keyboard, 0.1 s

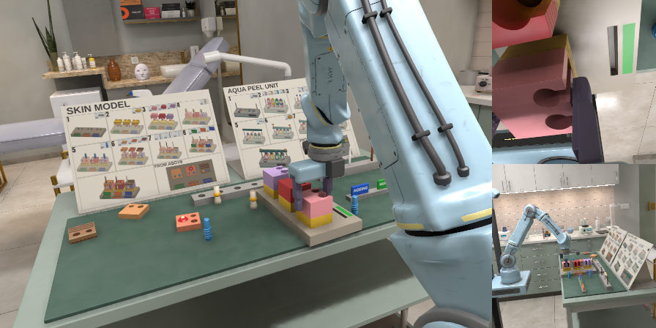R 145 328 665, 0 100 0, 91 0 42, 60. Camera 409, -2 34 94, 100 7 0

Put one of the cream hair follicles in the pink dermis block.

> d1 r8
